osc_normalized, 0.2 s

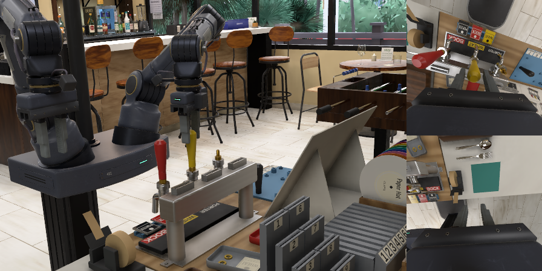R 430 -412 311, 0 0 -100, 0 -100 0, 30. L 477 -41 259, -1 0 -100, -21 98 0, 41. Base. Camera 1292 -952 579, -63 74 -25, 77 64 -4

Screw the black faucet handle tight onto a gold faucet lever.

[0.000, 0.000, 0.000, 0.000, 0.000, 0.000, 0.46, 0.002, 0.002, 0.098, 0.001, 0.001, 0.004, 0.25, 0.000, 0.000, 0.000]
